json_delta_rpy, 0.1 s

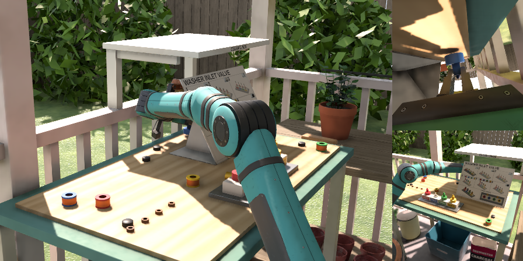R 1090 -242 64, 34 -83 -44, 93 38 0, 16. Base. Camera -384 609 517, 83 -49 -27, -51 -86 2

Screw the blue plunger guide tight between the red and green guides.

{"arm": {"position": {"x": -2.8, "y": 13.5, "z": 3.2}, "rotation": {"roll": 0.6, "pitch": 0.3, "yaw": 2.8}, "grip": 0.09}}
